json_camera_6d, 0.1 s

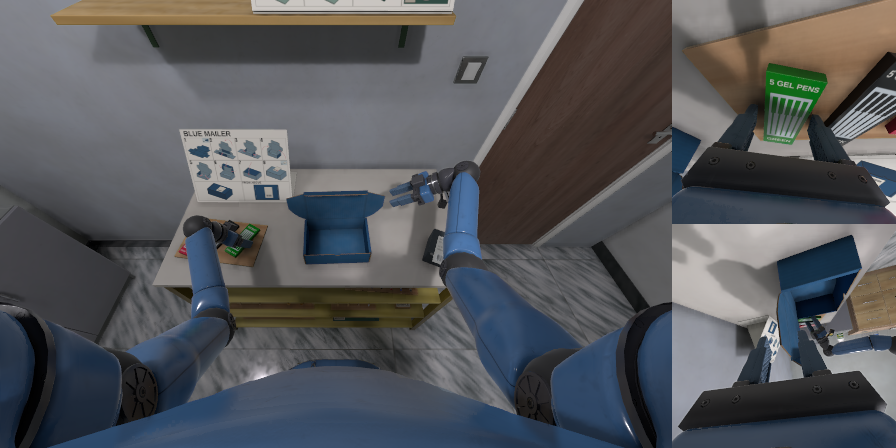R 200 -91 830, -81 25 54, -12 82 -56, 39. L -366 61 936, 21 22 95, -87 -41 29, 71. Base. Head 0 55. Camera 1628, 0 -57 -82
{"right": {"position": [0.200, -0.091, 0.830], "rotation": [0.581, 0.516, 0.630, -0.121, 0.819, -0.560], "gripper": 0.039}, "left": {"position": [-0.366, 0.061, 0.936], "rotation": [-0.453, 0.885, -0.105, -0.867, -0.409, 0.286], "gripper": 0.071}, "base": [0.000, 0.000, 0.000], "head": [0.000, 0.960]}

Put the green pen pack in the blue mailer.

{"right": {"position": [0.200, -0.091, 0.830], "rotation": [0.581, 0.516, 0.630, -0.121, 0.819, -0.560], "gripper": 0.039}, "left": {"position": [-0.366, 0.063, 0.937], "rotation": [-0.453, 0.885, -0.106, -0.867, -0.409, 0.284], "gripper": 0.068}, "base": [0.000, 0.000, 0.000], "head": [0.001, 0.960]}
